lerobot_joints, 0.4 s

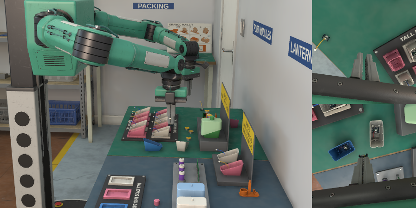R joints 88 58 -104 113 -98 75 -28, 518 -290 922, 1 1 -100, 100 -9 0, 1. L joints 77 39 -89 100 79 -84 19, 580 174 910, -1 0 -100, -68 -74 1, 7. Torso joints 678. Base. Camera 560 -1728 1382, -6 96 -27, 100 7 1
{"right_j1.pos": 88.3, "right_j2.pos": 57.9, "right_j3.pos": -104.5, "right_j4.pos": 113.4, "right_j5.pos": -97.6, "right_j6.pos": 75.1, "right_j7.pos": -28.4, "right_grip.pos": 0, "left_j1.pos": 76.6, "left_j2.pos": 39.1, "left_j3.pos": -89.4, "left_j4.pos": 99.9, "left_j5.pos": 78.6, "left_j6.pos": -84.2, "left_j7.pos": 18.7, "left_grip.pos": 6, "t1.pos": 677.7, "forward.pos": 0.0, "left.pos": 0.0, "turn_left.pos": 0.0}

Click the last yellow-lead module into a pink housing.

{"right_j1.pos": 85.3, "right_j2.pos": 55.1, "right_j3.pos": -103.0, "right_j4.pos": 124.6, "right_j5.pos": -102.0, "right_j6.pos": 77.2, "right_j7.pos": 28.5, "right_grip.pos": 0, "left_j1.pos": 77.1, "left_j2.pos": 41.1, "left_j3.pos": -90.3, "left_j4.pos": 87.2, "left_j5.pos": 80.5, "left_j6.pos": -80.7, "left_j7.pos": -19.5, "left_grip.pos": 8, "t1.pos": 676.6, "forward.pos": 0.0, "left.pos": 0.0, "turn_left.pos": 0.0}
